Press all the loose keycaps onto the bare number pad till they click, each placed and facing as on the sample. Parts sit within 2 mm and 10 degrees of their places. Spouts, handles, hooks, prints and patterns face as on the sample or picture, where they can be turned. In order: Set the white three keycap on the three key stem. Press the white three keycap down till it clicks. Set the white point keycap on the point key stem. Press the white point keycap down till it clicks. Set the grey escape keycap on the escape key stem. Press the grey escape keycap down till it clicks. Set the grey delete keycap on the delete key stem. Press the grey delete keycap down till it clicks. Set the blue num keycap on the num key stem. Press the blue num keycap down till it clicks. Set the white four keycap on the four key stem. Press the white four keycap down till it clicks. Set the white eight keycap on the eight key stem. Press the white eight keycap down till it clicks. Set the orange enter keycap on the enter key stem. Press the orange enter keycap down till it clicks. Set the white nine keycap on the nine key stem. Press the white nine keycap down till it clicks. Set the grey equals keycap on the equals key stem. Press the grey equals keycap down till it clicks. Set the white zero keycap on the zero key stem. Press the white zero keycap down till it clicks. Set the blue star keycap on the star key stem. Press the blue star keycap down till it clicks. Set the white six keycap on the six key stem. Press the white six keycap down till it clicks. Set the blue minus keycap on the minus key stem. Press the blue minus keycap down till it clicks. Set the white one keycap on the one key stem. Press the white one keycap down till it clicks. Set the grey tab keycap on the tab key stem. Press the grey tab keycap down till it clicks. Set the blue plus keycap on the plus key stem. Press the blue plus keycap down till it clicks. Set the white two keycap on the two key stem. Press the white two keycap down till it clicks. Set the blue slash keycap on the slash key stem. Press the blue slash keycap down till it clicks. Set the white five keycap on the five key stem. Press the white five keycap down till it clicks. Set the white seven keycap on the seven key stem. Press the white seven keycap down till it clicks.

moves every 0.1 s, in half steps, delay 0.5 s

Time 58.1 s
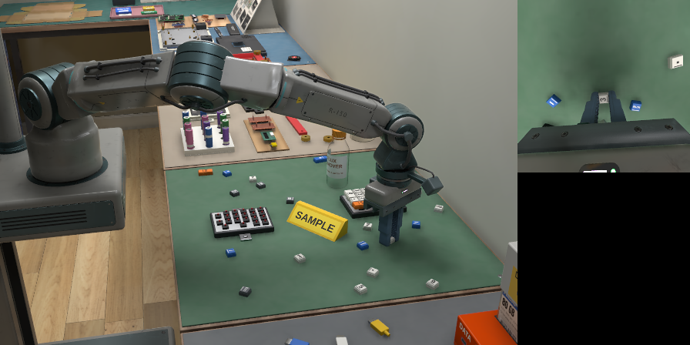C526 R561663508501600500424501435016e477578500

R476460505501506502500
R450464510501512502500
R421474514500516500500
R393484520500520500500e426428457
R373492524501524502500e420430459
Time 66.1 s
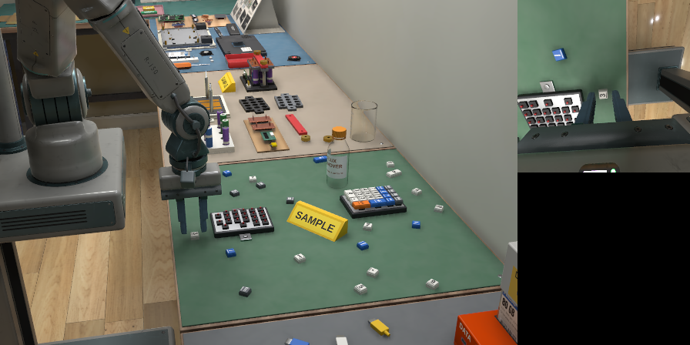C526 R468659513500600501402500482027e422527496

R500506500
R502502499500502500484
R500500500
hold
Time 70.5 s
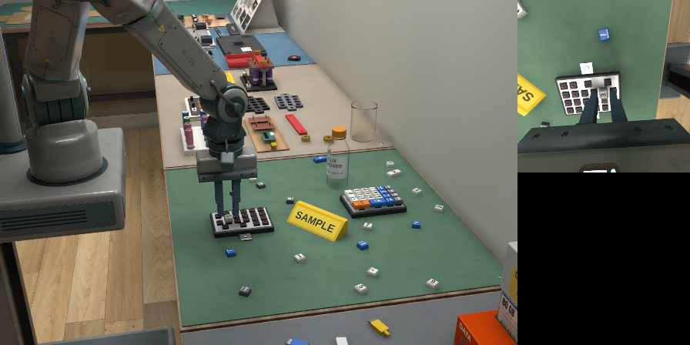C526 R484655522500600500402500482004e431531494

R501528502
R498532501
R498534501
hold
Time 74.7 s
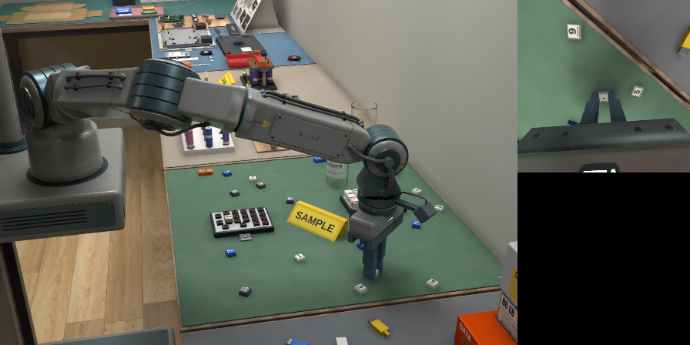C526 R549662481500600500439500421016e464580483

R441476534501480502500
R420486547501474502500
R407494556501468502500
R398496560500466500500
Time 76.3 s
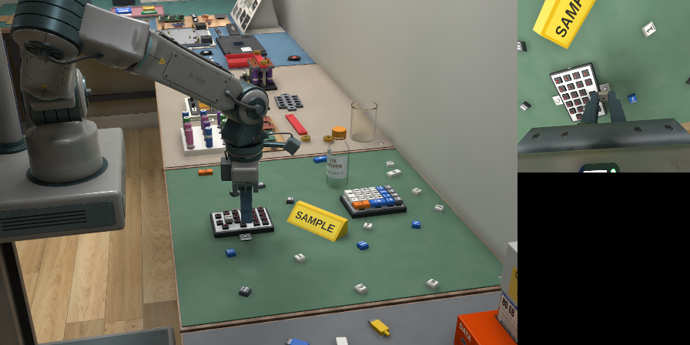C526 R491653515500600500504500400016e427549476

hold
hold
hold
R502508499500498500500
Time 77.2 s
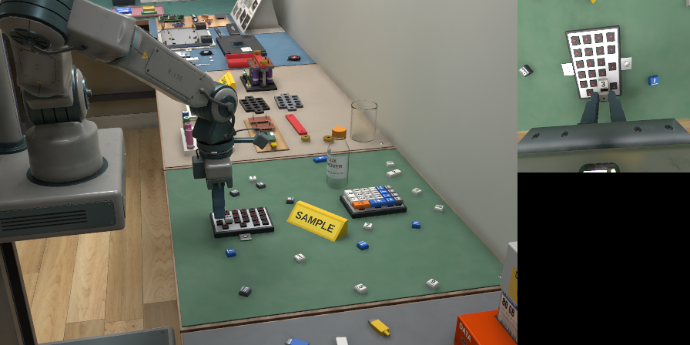C526 R480655521500600500517500401016e423545477

R500504500501500502510
R500504500501500502505
hold
hold
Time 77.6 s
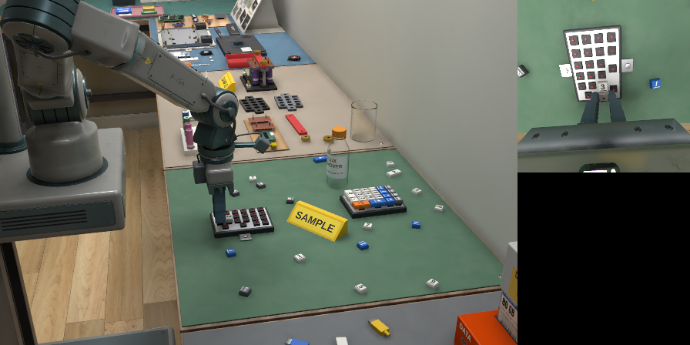C526 R480657521500600500519500402016e424547476

hold
hold
R500492500
R500486500
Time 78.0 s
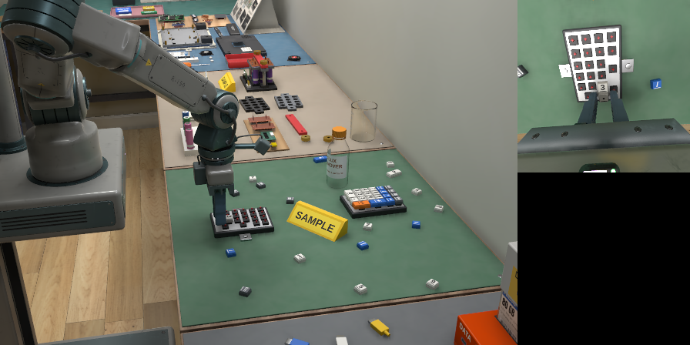C526 R480658521500600500519500402021e424547476

R500486500
R500492500500500500486
R500496500
hold
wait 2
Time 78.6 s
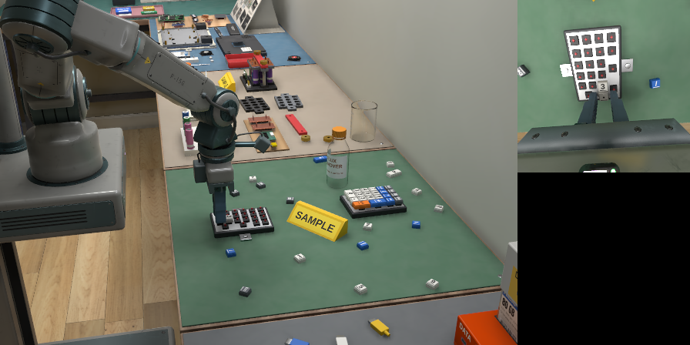C526 R480656521500600500519500402021e424546476

R501508502
R501518502
R500526500
R500530500
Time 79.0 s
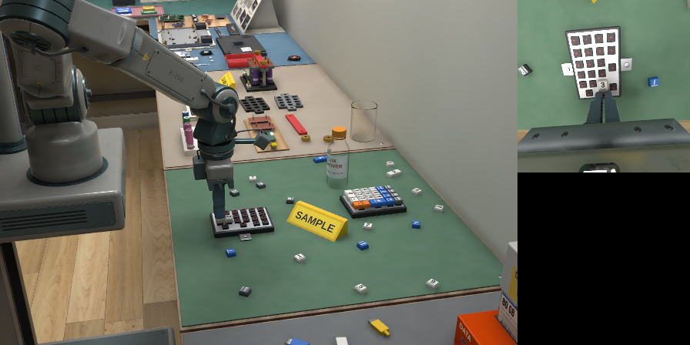C526 R480655521500600500519500402004e423546476

R500532500
R499532498
hold
hold
R500506497
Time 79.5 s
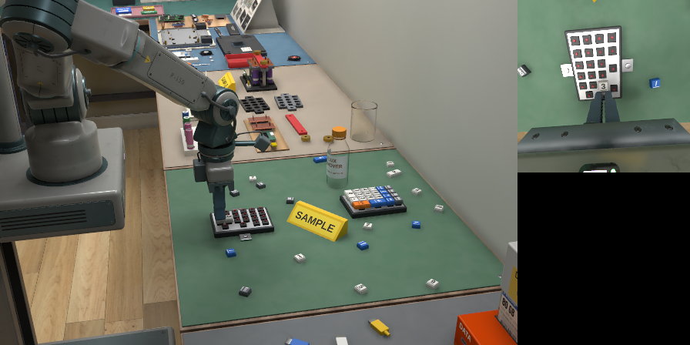C526 R480657521500600500519500402004e424546476

R500484497
R502478489500504500500
R503482478500508500523
R512492456500514500500
R517496435500522500500
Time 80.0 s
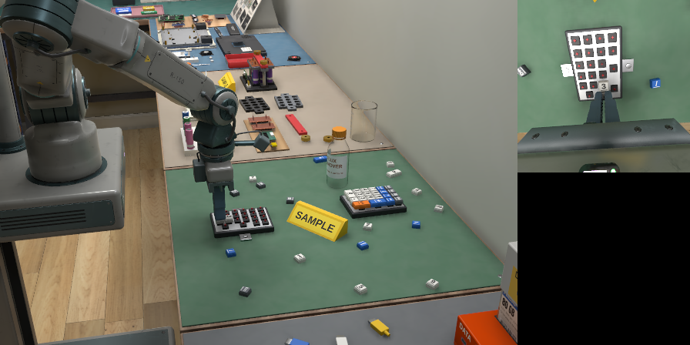C526 R480657521500600499519499402004e425546477

R522496415500530500500
R527498398500534500500
R528502390500536500500
R528502390499538498500
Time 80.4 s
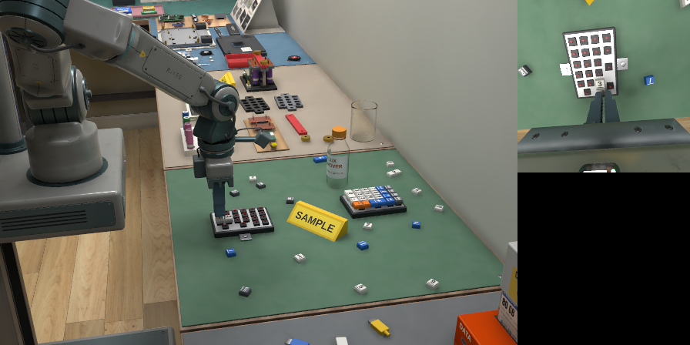C526 R480653519500600500516500401009e421545477

R528500393499538498500
R527502398498534501500
R521518417498528501500
R517532438499522498500
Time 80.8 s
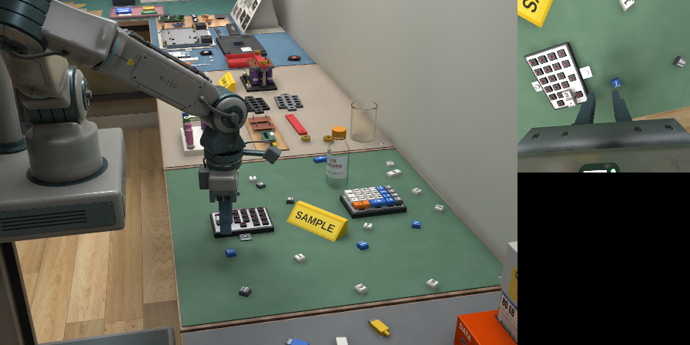C526 R484653505500600500499500400027e416547474

R510532463499514498500
R506522481
R502510493498502501500
hold
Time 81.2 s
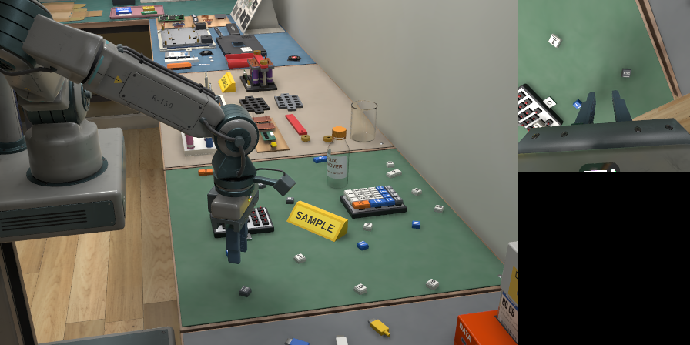C526 R491653479500600501469501405027e414552470

hold
R500510500
R500518497
R500518497
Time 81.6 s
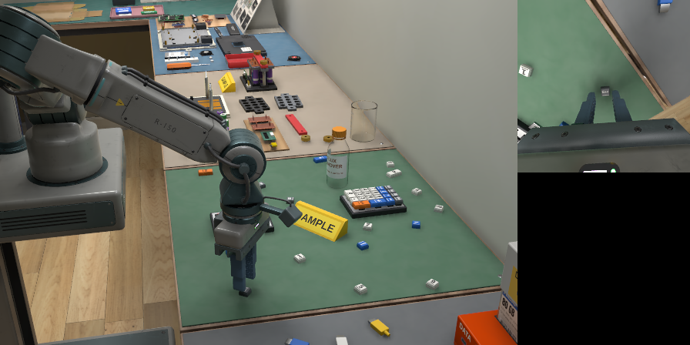C526 R493659469500600500459500409027e416557467

R499510498
R498506501
R500502500502502499484
hold
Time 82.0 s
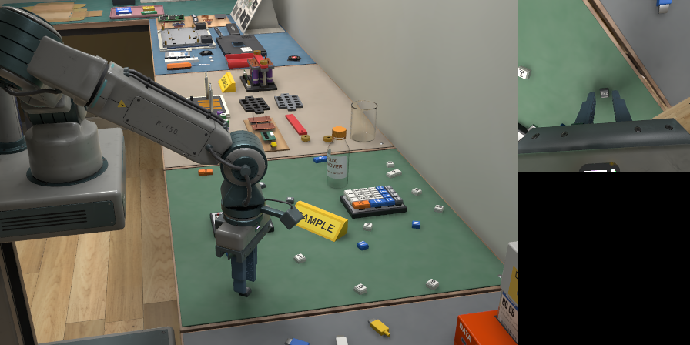C526 R493659469500600500458500409027e417558467

R500500500499500498500
hold
R500498500
R500490500500500500494
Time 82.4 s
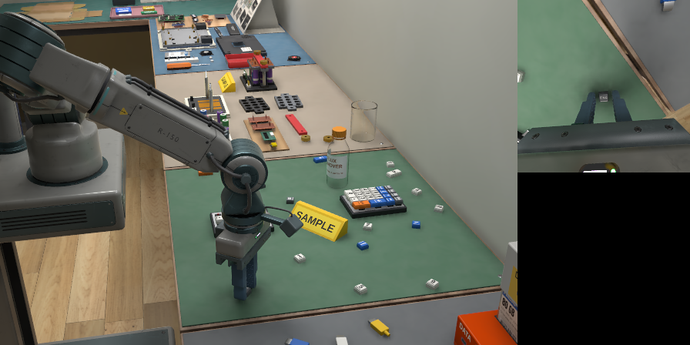C526 R493662468500600500458500409027e417559466

R500478503
R501468512500498500500
R503462520501494502500e493484508
R505466544501488502500e500484510
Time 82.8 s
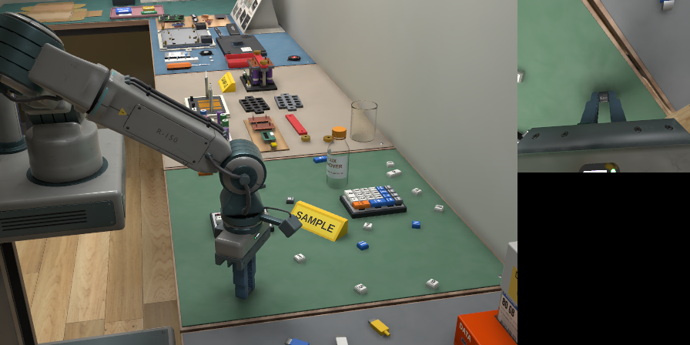C526 R493662468500600500458500409016e417559466

R507478567500482500500
R509488590500476500500
R510494604500472500500
R510498612500470500500
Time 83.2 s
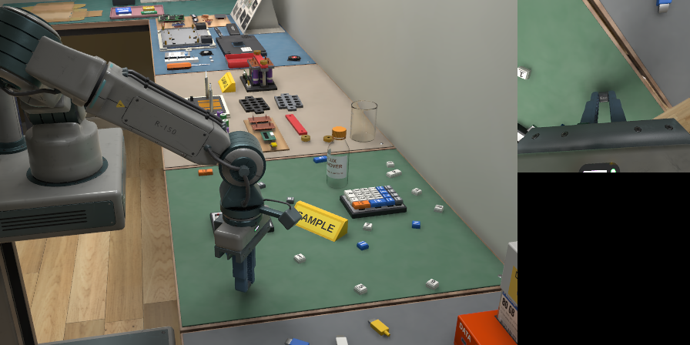C526 R493659469501600500458500409016e416557467

R511498613500470500500
R511498613500470500500
R511500613503470500500
R512500611503470500500
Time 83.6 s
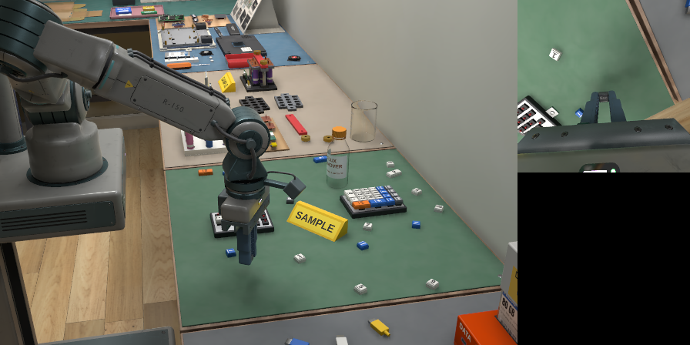C526 R495653483500600500470500405016e418553470

R512500603500472500500
R508506586500478500500
R506512565500484500500
R504512539502488499500
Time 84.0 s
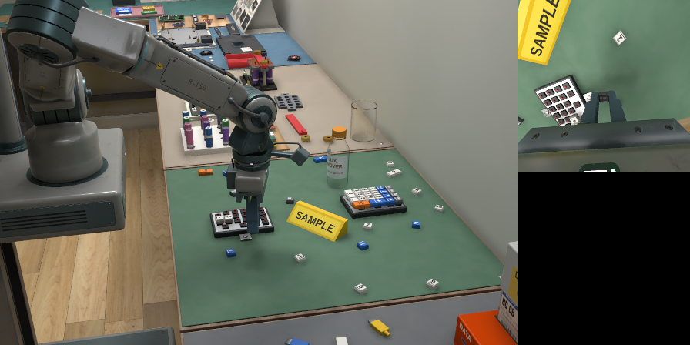C526 R497653504500600499489499401016e428550475

R503508520
hold
R498500501
hold
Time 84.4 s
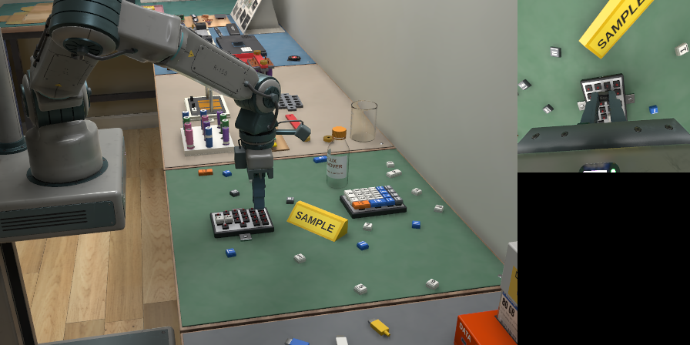C526 R499653527500600499510499401016e440550482

hold
R502506499
R502512496498498501500
R502514499
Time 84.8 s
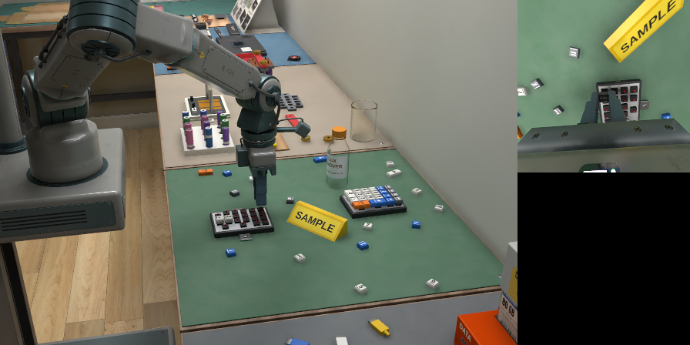C526 R500655534501600500517500401016e444551483

R500510500
hold
hold
hold
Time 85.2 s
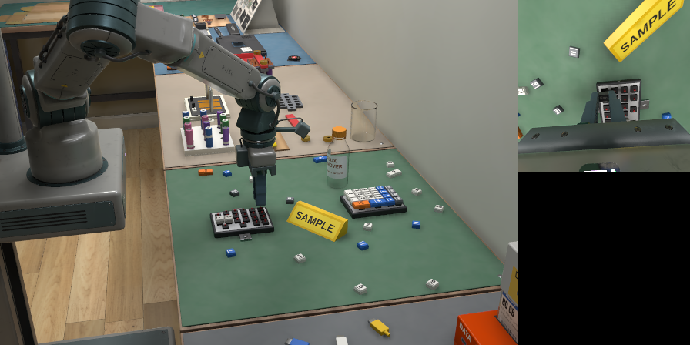C526 R500655534501600500517500401016e444551483

R500500500500500500510
R500500500500500500505
hold
hold
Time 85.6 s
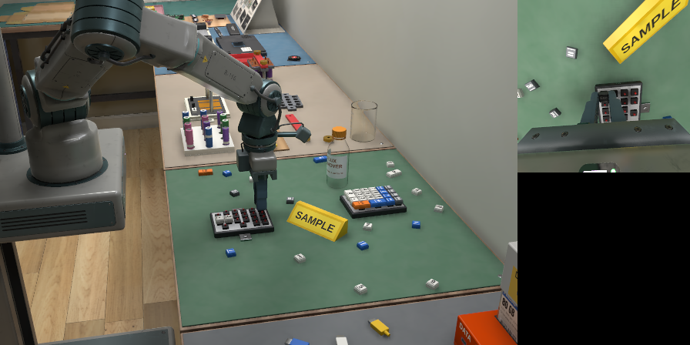C526 R500658534500600499518499402016e445552483

R500496500
R500490500
R500486500
R500488500
R500494500500500500486
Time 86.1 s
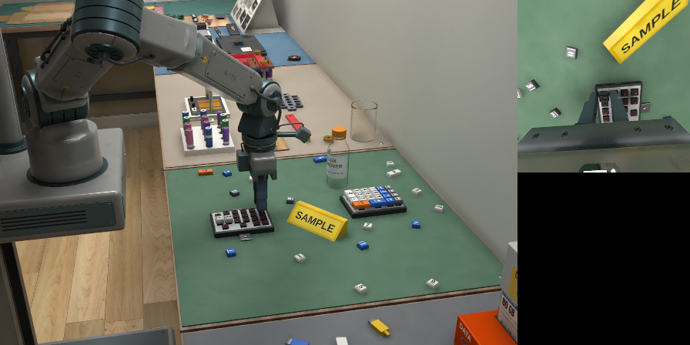C526 R500658534500600499518499402021e445552483

hold
hold
hold
R500504500
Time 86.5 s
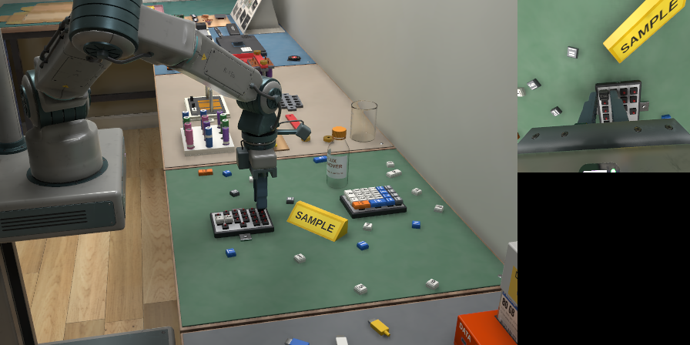C526 R500656534500600499518499402021e444551483

R500512500
R500522500
R500530500
R500536500501500502500
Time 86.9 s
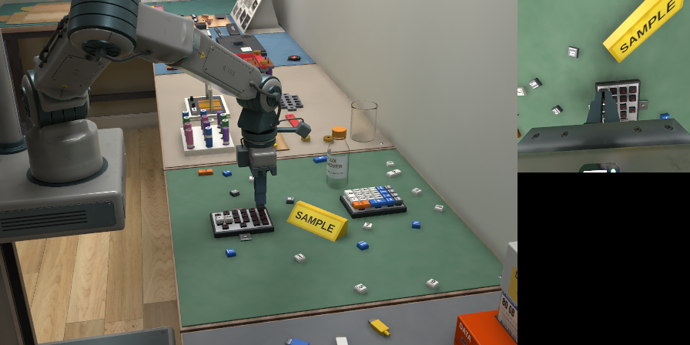C526 R500655534500600499518499402004e444551483

hold
hold
R500508500
R498486501
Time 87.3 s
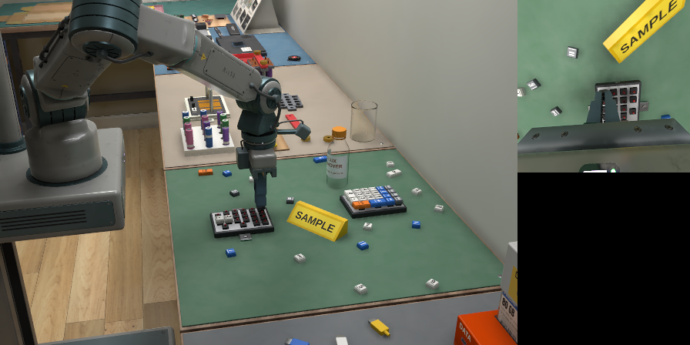C526 R500656534501600499518499402004e445551483

R494478509502496499500
R489482518502490499523
R479492535500482500500e505496504
R468496554500474500500
R456496572500464500500
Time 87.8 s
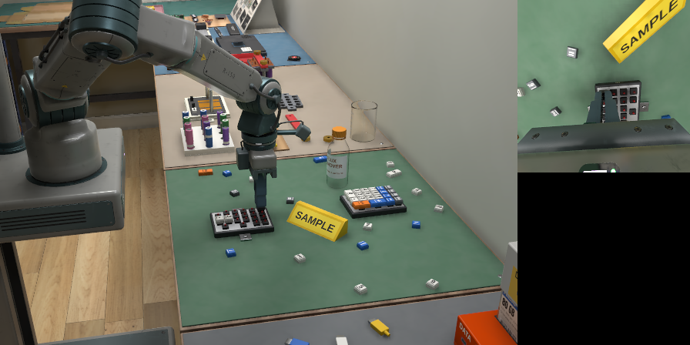C526 R500656534500600499518499402004e445552483

R452502580500460500500
R458518571500464500500
R468530554501474502500
R479530533501484502500
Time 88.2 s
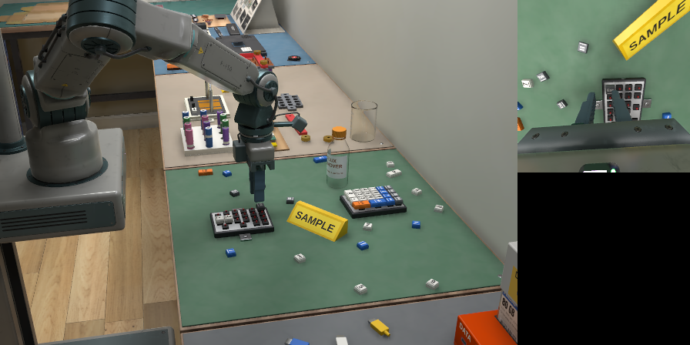C526 R498653538500600500525500403027e444550484

R489522516500492500500
R495510506500496500500
hold
hold
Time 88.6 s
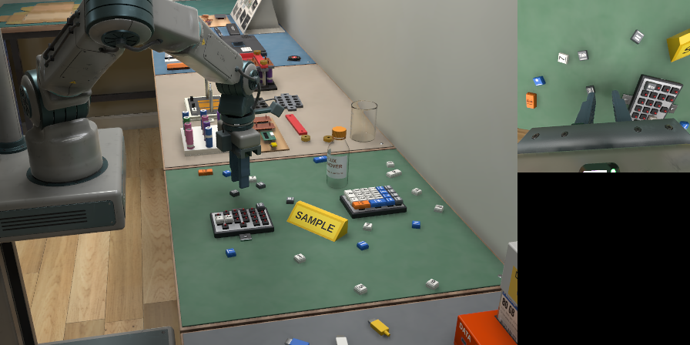C526 R488654553501600500550499413027e450549489

hold
R502510496
R504518495
R503518498
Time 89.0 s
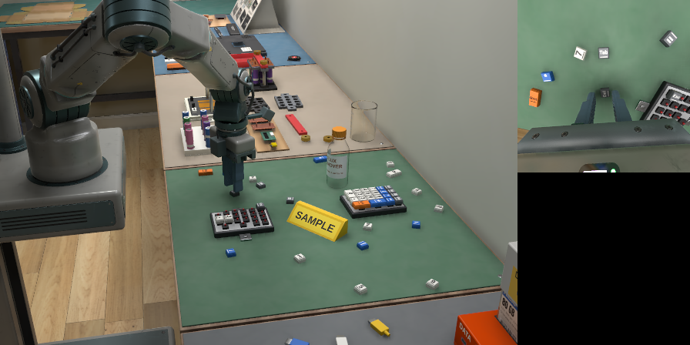C526 R485659558500600500556500417027e455551492

R500512500
hold
R500502500500500500484
hold
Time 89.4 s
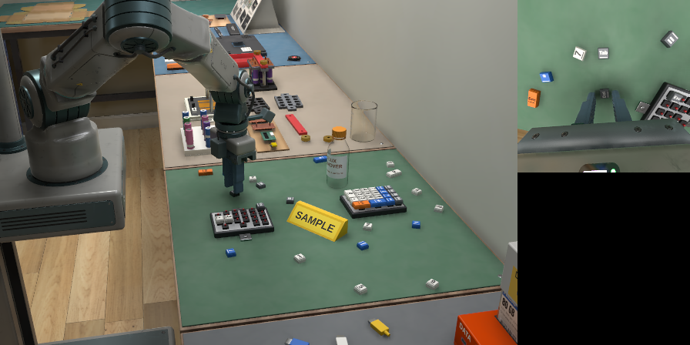C526 R485661558500600500557500418027e455552491

hold
hold
R500498500
R500490500
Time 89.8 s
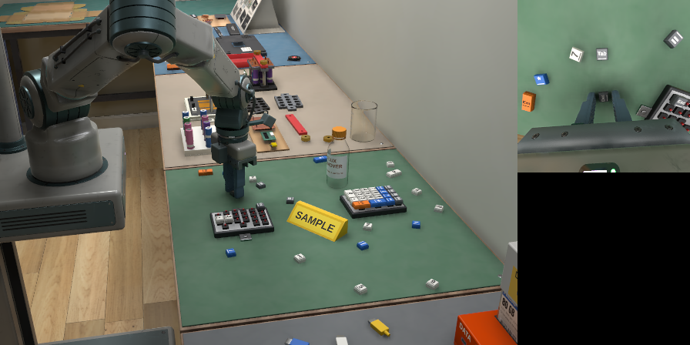C526 R486663557500600500557500418027e456553491

R500478500
R502468496500506500500
R504464489500516500500
R509468478500534500500
R515476469500550500500
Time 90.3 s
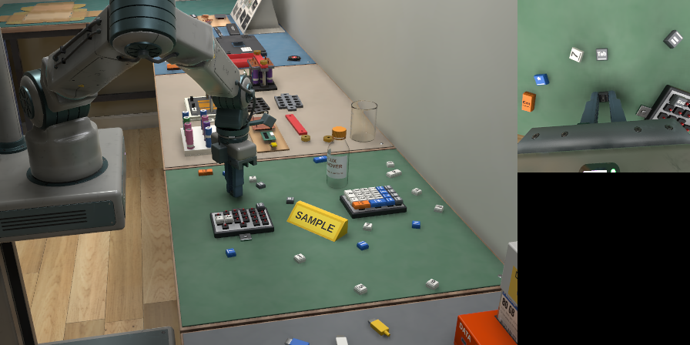C526 R486663557500600500557500418016e456553491

R519486459500566500500
R522494449500578500500e474484495
R522498446500582500500e476486495
R524500448499584498500e480484500
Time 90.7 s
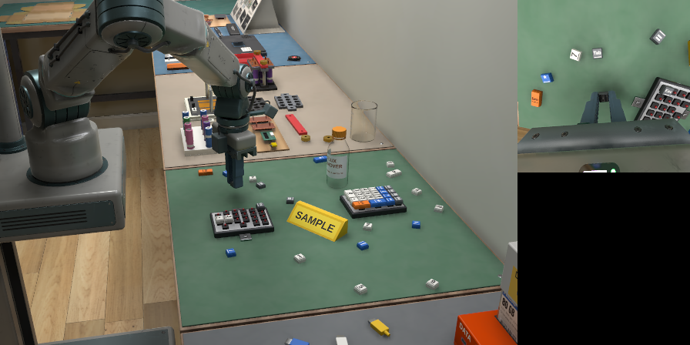C526 R486657556500600500552500415016e452549491

R524500448497584500500e484484505
R525500447498584501500e485484506
R524500448500584500500
R522500446500582500500
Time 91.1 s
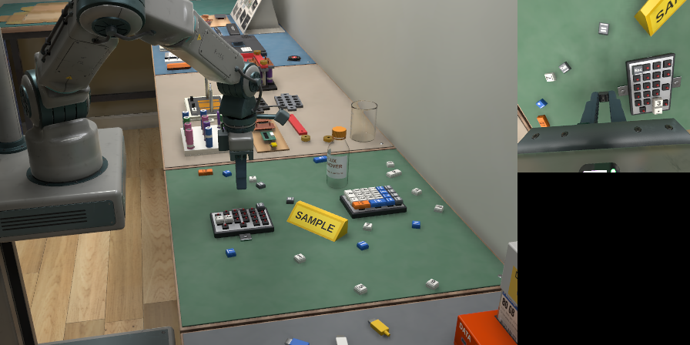C526 R490653548500600500509500400016e446545490

R522500449500580500500
R522502452500576500500
R518506460499564498500
R515510469497548500500
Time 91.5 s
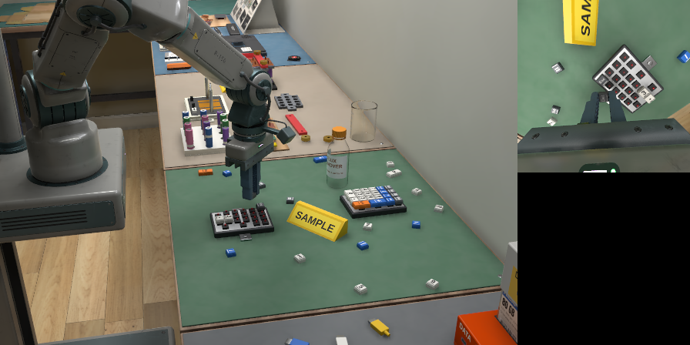C526 R496653535500600500442500418016e442542490

R509510481498530501500
R504508492500516500500
R500504497
hold
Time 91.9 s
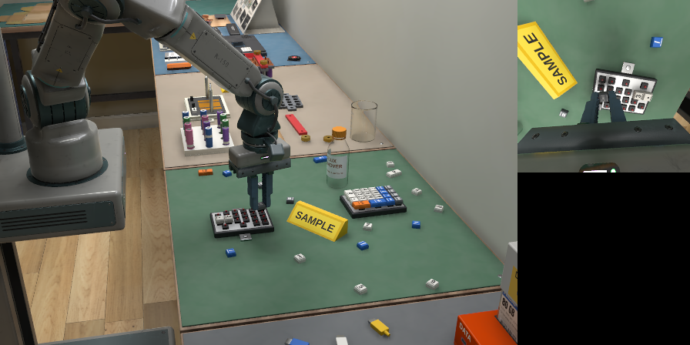C526 R500653526500600501409500458016e440539491

hold
R502506499500498500500
R500512497500496500500
R502512499
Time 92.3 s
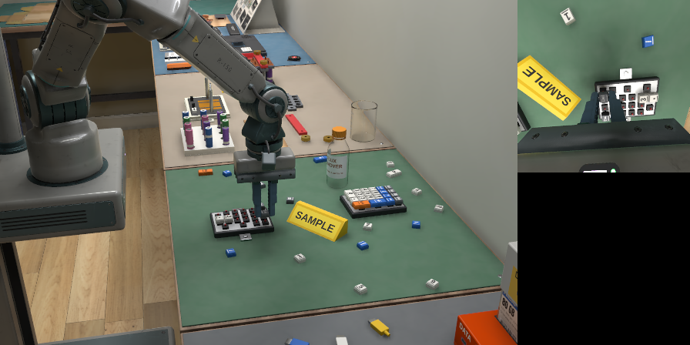C526 R502655521500600500401500483016e441539492

R500508500
R500504500
hold
hold
R500500500500500500510
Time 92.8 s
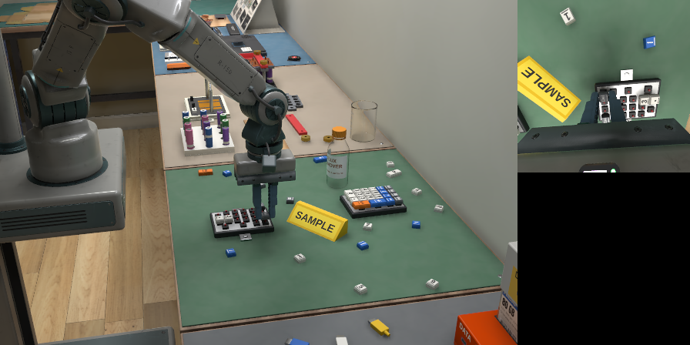C526 R502657521500600500402500482016e442540492

R500500500500500500505
hold
hold
R500496500
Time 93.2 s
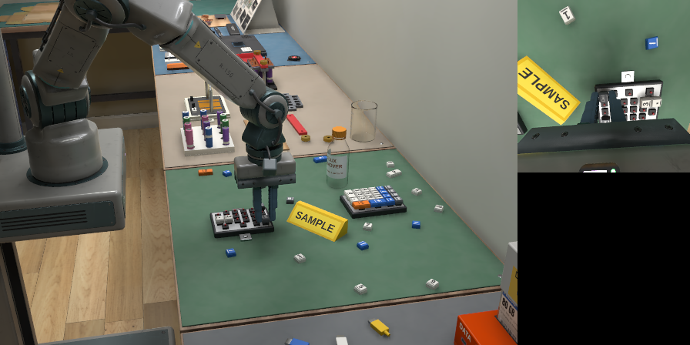C526 R502658521500600500402500481016e443541491

R500490500
R500486500
R500488500
R500494500500500500486
hold
